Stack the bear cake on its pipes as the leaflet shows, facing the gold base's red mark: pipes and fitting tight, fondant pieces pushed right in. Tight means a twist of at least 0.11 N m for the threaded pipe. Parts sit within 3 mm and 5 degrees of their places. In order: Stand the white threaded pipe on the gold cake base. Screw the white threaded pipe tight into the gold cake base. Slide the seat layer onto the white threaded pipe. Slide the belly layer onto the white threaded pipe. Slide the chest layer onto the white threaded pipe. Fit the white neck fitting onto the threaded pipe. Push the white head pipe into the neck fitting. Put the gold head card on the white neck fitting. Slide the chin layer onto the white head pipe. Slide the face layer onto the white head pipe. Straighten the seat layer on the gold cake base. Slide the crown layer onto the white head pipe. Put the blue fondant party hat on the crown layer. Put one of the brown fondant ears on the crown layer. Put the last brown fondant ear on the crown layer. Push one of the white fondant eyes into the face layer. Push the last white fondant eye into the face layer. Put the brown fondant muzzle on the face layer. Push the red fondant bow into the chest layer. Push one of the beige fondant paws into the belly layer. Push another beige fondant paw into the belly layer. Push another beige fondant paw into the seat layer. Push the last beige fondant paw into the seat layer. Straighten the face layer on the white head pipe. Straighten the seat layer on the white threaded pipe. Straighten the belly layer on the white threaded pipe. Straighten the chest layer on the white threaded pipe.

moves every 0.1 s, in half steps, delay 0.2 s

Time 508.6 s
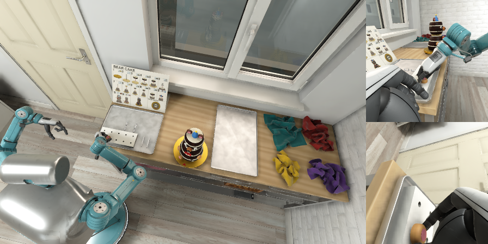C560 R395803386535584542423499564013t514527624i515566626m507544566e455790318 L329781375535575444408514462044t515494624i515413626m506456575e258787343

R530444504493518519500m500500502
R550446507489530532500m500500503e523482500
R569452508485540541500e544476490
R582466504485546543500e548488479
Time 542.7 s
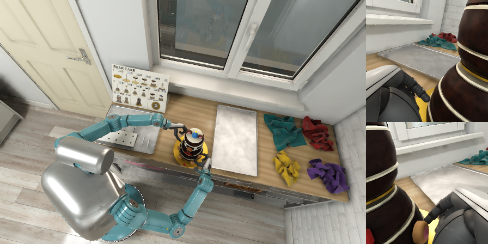C560 R550793351455564562580499559033t515514624i515580626m506544574e514795254 L525793385546564438419500441032t516486624i516421625m506457575e411773397

R497500508500496500500 L505500491500498500500
R500502506500494500500i500499499 L501500490498496499500t499500500
R500502506500494500500 L501500490498494499500
R500500506500494500500 L499502491t501500500
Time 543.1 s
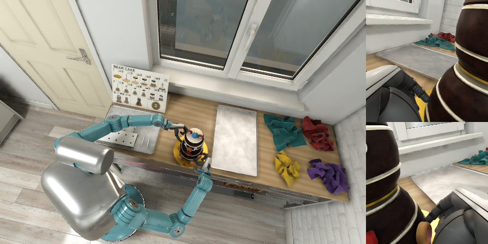C560 R550793352455564562580499559033t515514624i515580626m506544574e514795254 L526793384546564439420500441033t514486624i515421625m506457575e412773396

R502500501 L497502497500498500500i500501500
R504502495 L495502502
R507500492 L493502508t502499501
R508500490 L492500510t501499500
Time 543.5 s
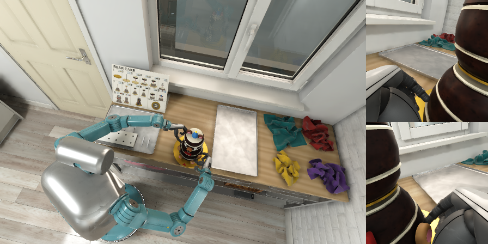C560 R551793352453564560579499562033t515514624i515579625m506544574e515795255 L526793384548564440421500438033t515486624i515420625m506457575e411774397

hold
L497500501
hold
hold
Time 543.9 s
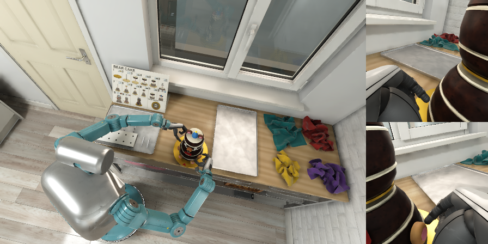C560 R552793351453564560578499562032t515514624i515579625m506544574e515795254 L525793385547564440421500438031t515485624i515421625m506457575e410774397

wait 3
R502492494 L497494503
R503480486t500497500i500503500 L492484506500498500500t500503500i500497500
R496462469t500492500i500508500 L477472498500494500500t500508500i500492500
R485446448t500493500 L462464487500490500500
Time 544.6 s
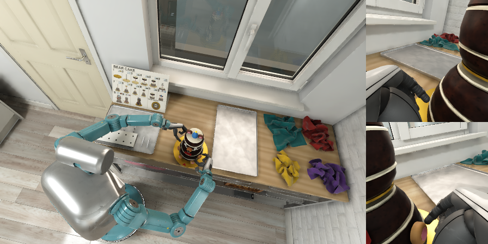C560 R552793351453564560579499562032t515514624i515579625m506544574e515794254 L524793385547564440421500438031t515485624i515421625m506457575e410774398

R469442421 L444458467500482500500
R453450400 L429452449500476500500e455506526
R442476388e451512419 L415444436500470500500e463504521
R444500391 L406440430499466502500
